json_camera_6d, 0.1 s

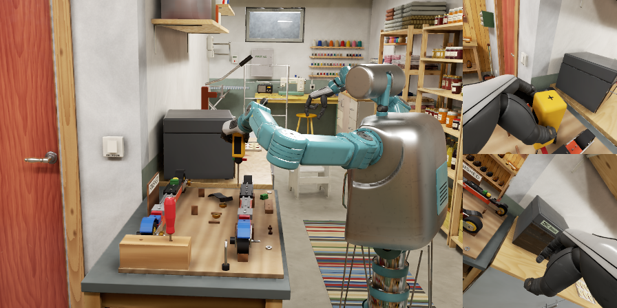R 361 -173 2147, -18 95 26, -93 -25 26, 21, tips 15 22 125, 15 72 126, 6 44 74. L 23 -53 1754, 19 49 85, 96 8 -27, 37, tips 14 -18 124, 25 -70 126, 8 -69 126. Base. Camera 1495, 1 -98 -21
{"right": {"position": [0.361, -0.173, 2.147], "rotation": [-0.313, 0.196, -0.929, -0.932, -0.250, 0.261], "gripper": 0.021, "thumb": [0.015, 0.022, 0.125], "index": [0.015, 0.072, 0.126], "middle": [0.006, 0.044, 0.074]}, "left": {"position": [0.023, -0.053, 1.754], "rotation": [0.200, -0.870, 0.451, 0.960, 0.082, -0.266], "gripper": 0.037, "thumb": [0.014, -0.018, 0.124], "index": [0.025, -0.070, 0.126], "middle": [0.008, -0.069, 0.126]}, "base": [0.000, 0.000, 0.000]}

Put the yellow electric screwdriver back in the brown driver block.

{"right": {"position": [0.361, -0.173, 2.147], "rotation": [-0.313, 0.197, -0.929, -0.932, -0.250, 0.261], "gripper": 0.022, "thumb": [0.016, 0.021, 0.125], "index": [0.015, 0.072, 0.126], "middle": [0.006, 0.044, 0.074]}, "left": {"position": [-0.005, -0.043, 1.710], "rotation": [0.091, -0.872, 0.480, 0.993, 0.044, -0.108], "gripper": 0.022, "thumb": [0.018, -0.039, 0.120], "index": [0.024, -0.060, 0.123], "middle": [0.007, -0.059, 0.123]}, "base": [0.000, 0.000, 0.000]}
